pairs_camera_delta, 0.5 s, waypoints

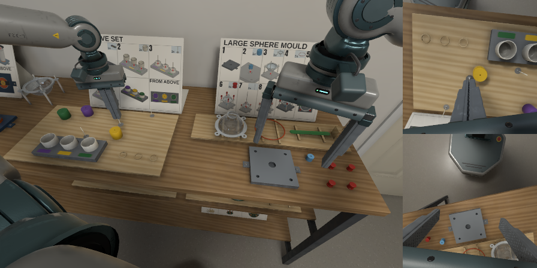R 187 28 403, 0 70 72, -88 -34 33, 128. L -291 -67 660, 1 69 72, -99 10 -8, 1. Base. Camera 1406, 0 -69 -72

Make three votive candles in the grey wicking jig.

R: position x=+1 y=+0 z=+0 rotation rx=+0.0 ry=+0.1 rz=-0.1 | L: position x=-83 y=+47 z=-40 rotation rx=-0.5 ry=-0.6 rz=+0.5 grip=-1 | base forward=+0 left=+0 turn_left=+0.0
